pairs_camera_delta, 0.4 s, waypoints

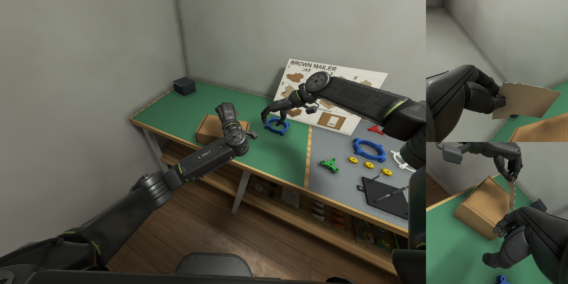R 247 -83 602, -2 67 74, -92 -30 24, 39, tips 13 13 104, 17 65 105, 3 65 105, -10 66 102, -23 68 92. L 53 -128 600, -15 -20 97, 10 97 22, 0, tips 13 -36 104, 18 -44 105, 4 -45 105, -10 -38 100, -24 -42 92. Base. Head 2 47. Camera 525, 0 -68 -73

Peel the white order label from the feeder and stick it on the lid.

R: position x=+0 y=+0 z=+0 grip=+1 thumb thumb_x=+0 thumb_y=+0 thumb_z=+0 index index_x=+0 index_y=+0 index_z=+0 middle middle_x=+0 middle_y=+0 middle_z=+0 ring ring_x=+0 ring_y=+0 ring_z=+0 little little_x=+0 little_y=+0 little_z=-1 | L: position x=-4 y=+31 z=+10 rotation rx=+0.1 ry=-0.3 rz=-0.1 thumb thumb_x=+1 thumb_y=-13 thumb_z=-5 index index_x=-1 index_y=+10 index_z=-4 middle middle_x=+0 middle_y=+4 middle_z=-2 ring ring_x=+0 ring_y=+0 ring_z=+0 little little_x=+0 little_y=+0 little_z=+0 | base forward=+0 left=+0 turn_left=+0.0
